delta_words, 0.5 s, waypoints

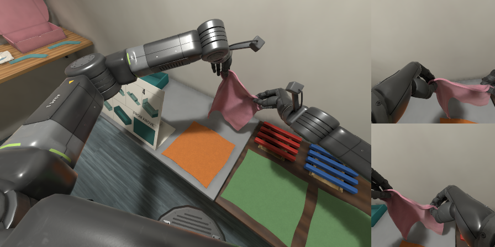R 261 391 413, -56 61 56, 65 -10 75, 0, tips 13 45 121, 17 59 126, 3 58 126, -13 52 122, -28 54 110. L 150 336 490, 24 97 10, -25 16 -96, 0, tips 17 -47 121, 19 -59 126, 4 -54 124, -13 -51 122, -27 -53 109. Base. Head 14 52. Camera 1442, 0 79 61, 100 0 0

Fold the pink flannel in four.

R left 6 down 18 near 6 tipaway 2 cw 5 tipleft 6 open 1t507524487i502480492m501490495r500500500l500500500 L right 10 up 13 near 5 ccw 2 tipleft 2t502478488i501522491m500506497r500500500l500500500 B500500500
